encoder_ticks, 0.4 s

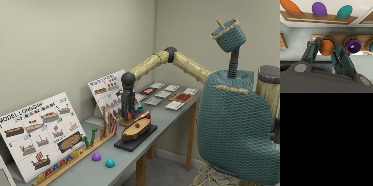R joints 109 29 75 113 104 79 -78, 636 13 62, 0 0 -100, -37 -93 0, 43. Torso joints 480. Base. Camera -34 1442 756, 36 -87 -33, -92 -39 2
3293,2383,2903,3330,3230,2946,1156,43,480,0,0,2048

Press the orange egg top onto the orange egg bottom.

3295,2384,2904,3330,3232,2948,1155,34,481,0,0,2048
